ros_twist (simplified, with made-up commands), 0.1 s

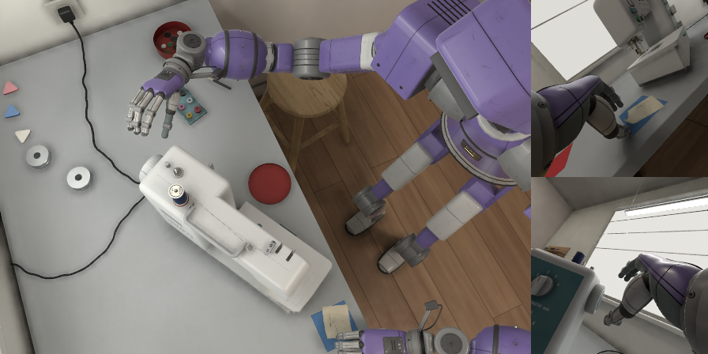R 553 -444 262, 74 53 -41, 42 12 90, 81, tips 15 -1 125, 21 94 125, 4 95 125, -13 95 122. L 468 151 29, 40 -29 -87, -70 51 -50, 40, tips 15 -19 125, 21 -74 125, 4 -74 125, -13 -75 121. Camera 619 39 1144, -20 -27 -94, -79 61 -1

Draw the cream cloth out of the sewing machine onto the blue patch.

right_twist: {linear: {x: 0.010, y: 0.040, z: 0.070}, angular: {x: -0.25, y: 0.25, z: 0.13}}
right_gripper: {position: 0.072}
right_thumb: {thumb_x: 0.001, thumb_y: 0.039, thumb_z: -0.005}
right_index: {index_x: 0.000, index_y: -0.050, index_z: 0.000}
right_middle: {middle_x: 0.000, middle_y: -0.049, middle_z: 0.000}
right_ring: {ring_x: 0.000, ring_y: -0.046, ring_z: 0.000}
left_twist: {linear: {x: -0.004, y: 0.003, z: 0.100}, angular: {x: 0.00, y: 0.00, z: 0.00}}
left_gripper: {position: 0.040}
left_thumb: {thumb_x: 0.000, thumb_y: 0.000, thumb_z: 0.000}
left_index: {index_x: 0.000, index_y: 0.000, index_z: 0.000}
left_middle: {middle_x: 0.000, middle_y: 0.000, middle_z: 0.000}
left_ring: {ring_x: 0.000, ring_y: 0.000, ring_z: 0.000}
